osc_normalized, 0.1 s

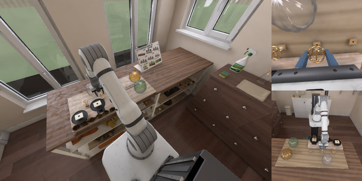R 629 6 101, 0 1 -100, -15 -99 -1, 51. Base. Head -40 49. Camera -16 100 791, 50 -42 -76, -64 -77 0

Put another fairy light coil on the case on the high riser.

[-0.070, 0.039, 0.135, 0.000, 0.000, 0.000, 0.29, 0.000, 0.000, 0.000, 0.000, 0.000]
